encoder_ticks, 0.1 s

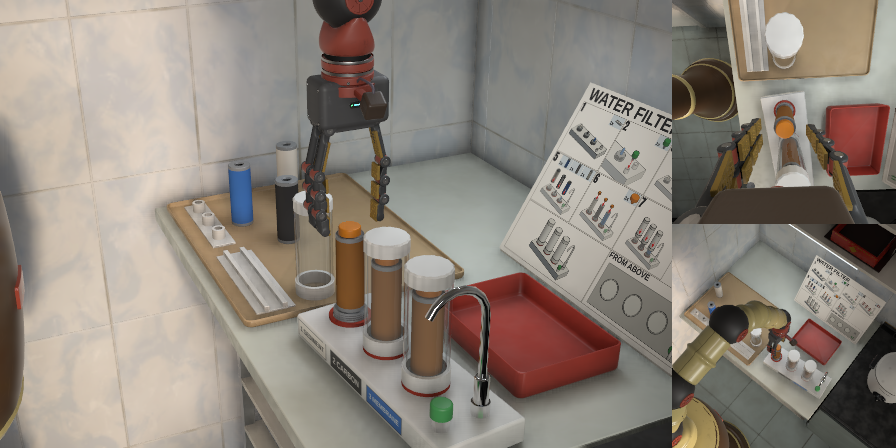R joints -7 29 37 84 0 31 -92, 607 70 994, 0 0 -100, 99 16 0, 68. Torso joints 426. Base. Camera 329 -956 1471, 22 88 -42, 97 -25 -1
1971,2376,2463,3003,2051,2395,996,68,426,0,0,2048

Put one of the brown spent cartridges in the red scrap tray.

1971,2406,2474,2987,2051,2369,996,53,426,0,0,2048
